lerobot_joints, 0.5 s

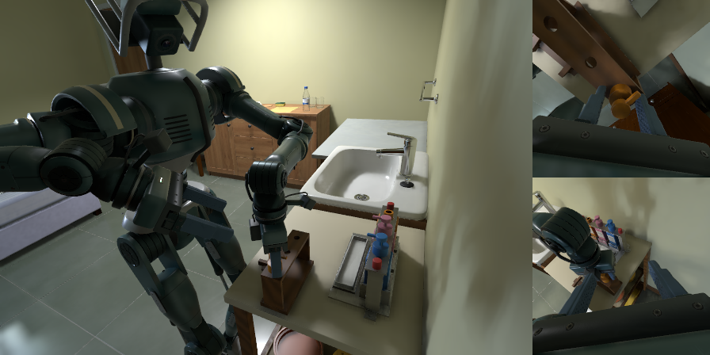R joints 60 104 -62 141 -80 29 -7, 379 -252 308, 61 54 -57, 67 -75 0, 80. L joints 69 -8 -83 76 -113 94 115, 399 -126 118, 0 0 -100, 56 -83 0, 46. Torso joints 446. Base. Camera 635 -543 546, -45 79 -42, 88 46 -8
{"right_j1.pos": 60.0, "right_j2.pos": 104.0, "right_j3.pos": -61.8, "right_j4.pos": 140.6, "right_j5.pos": -80.5, "right_j6.pos": 29.2, "right_j7.pos": -7.2, "right_grip.pos": 73, "left_j1.pos": 68.7, "left_j2.pos": -7.7, "left_j3.pos": -82.8, "left_j4.pos": 75.6, "left_j5.pos": -113.0, "left_j6.pos": 94.1, "left_j7.pos": 115.3, "left_grip.pos": 42, "t1.pos": 445.8, "forward.pos": 0.0, "left.pos": 0.0, "turn_left.pos": 0.0}

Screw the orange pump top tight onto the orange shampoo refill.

{"right_j1.pos": 60.0, "right_j2.pos": 104.0, "right_j3.pos": -61.8, "right_j4.pos": 140.6, "right_j5.pos": -80.5, "right_j6.pos": 29.2, "right_j7.pos": -7.2, "right_grip.pos": 73, "left_j1.pos": 68.7, "left_j2.pos": -7.7, "left_j3.pos": -82.9, "left_j4.pos": 75.7, "left_j5.pos": -113.0, "left_j6.pos": 94.0, "left_j7.pos": 115.3, "left_grip.pos": 22, "t1.pos": 445.8, "forward.pos": 0.0, "left.pos": 0.0, "turn_left.pos": 0.0}
